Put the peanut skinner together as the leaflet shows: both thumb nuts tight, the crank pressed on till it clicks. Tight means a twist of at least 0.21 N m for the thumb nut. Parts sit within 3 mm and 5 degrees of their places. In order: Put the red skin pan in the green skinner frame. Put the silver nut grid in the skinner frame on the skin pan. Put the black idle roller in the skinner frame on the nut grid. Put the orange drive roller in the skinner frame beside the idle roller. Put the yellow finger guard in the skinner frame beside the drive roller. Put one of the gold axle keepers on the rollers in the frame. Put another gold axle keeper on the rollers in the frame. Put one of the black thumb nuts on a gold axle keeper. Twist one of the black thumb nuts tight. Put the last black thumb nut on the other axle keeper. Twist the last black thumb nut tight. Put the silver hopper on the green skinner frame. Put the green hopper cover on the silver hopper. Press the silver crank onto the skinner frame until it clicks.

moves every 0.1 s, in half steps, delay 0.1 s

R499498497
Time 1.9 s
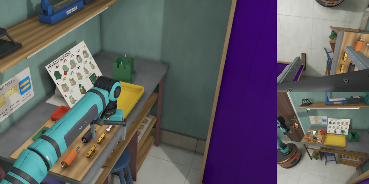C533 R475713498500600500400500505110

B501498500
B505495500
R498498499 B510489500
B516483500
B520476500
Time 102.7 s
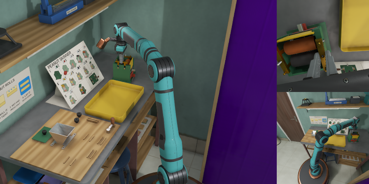C533 R478748734500600500479500402013

R503504499
R503512499
R501520498
R501520498
R502514496
hold
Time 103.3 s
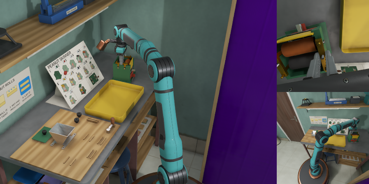C533 R478752734500600500479500402013

hold
hold
R501498498500500500513
hold
hold
hold
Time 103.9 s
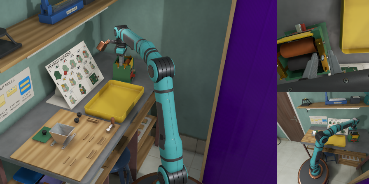C533 R478752734500600500479500402026

R501494498
R503480499
R502462496
R498438490500498500500
R494424481500494500500
R483428462500488500500
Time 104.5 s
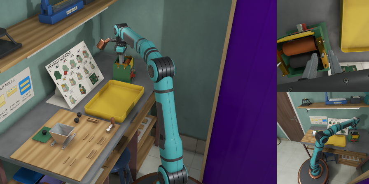C533 R478748734500600500479500402026

R471444443500482500500
R456472418500474500500
R443498395500468500524
R431520374500462500500
R424534361500458500500
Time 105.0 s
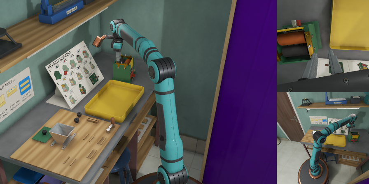C533 R472739723500600500491500400035

R421544355500454500500
R420548352499452502500
R421550350499452502500
R419550350499452502500
R419550350497454501500
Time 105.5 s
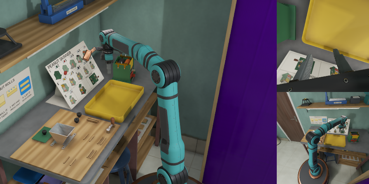C533 R456748693500600501524501403050

R419550350497454501500
R419550350497454501500
R419550350499452502500
R417550349499452502500
R417550349499452502500
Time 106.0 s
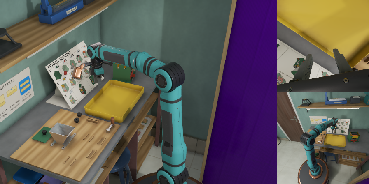C533 R442757668500600501550500413050

R418550351499454502500
R421548355498454499500
R428546367497458501500
R436542383497464501500
R449538405499470502500
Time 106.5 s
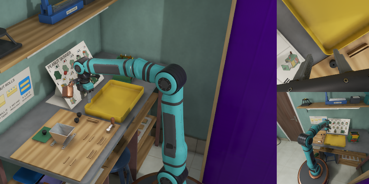C533 R427768638501600501575500434050

R461532427499478502500
R475526452
R485518472499492502500
R493512487
R499508493
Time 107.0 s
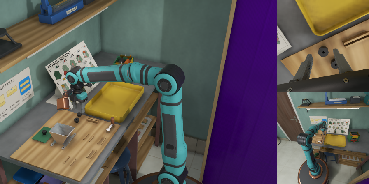C533 R420774626500600500583500444050

hold
hold
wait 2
R501500498
R501504498
R503510499
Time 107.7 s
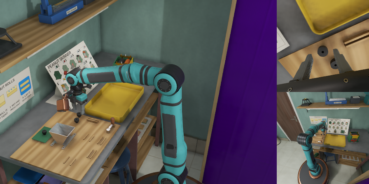C533 R420775626500600500583500444050

R503514499
R503518499
R503520499
R501518498
R501512498
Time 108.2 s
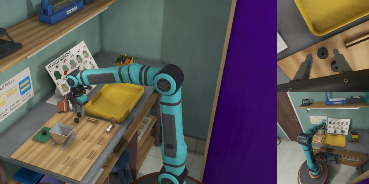C533 R420778626500600500583500444050

R501506498
hold
hold
hold
R502498496500500500460
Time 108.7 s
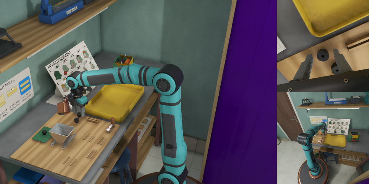C533 R420780626500600500583500444050

R502498496500500500460
R501498498500500500460
R503498499500500500473
R503492499
R503470499
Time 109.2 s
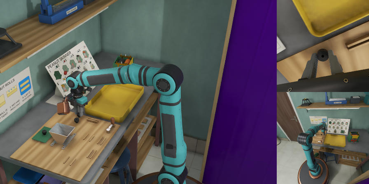C533 R420780626500600500583500444026

R503442499
R505404507
R512378517500498500500
R522374540501494498500
R535384564501490498500
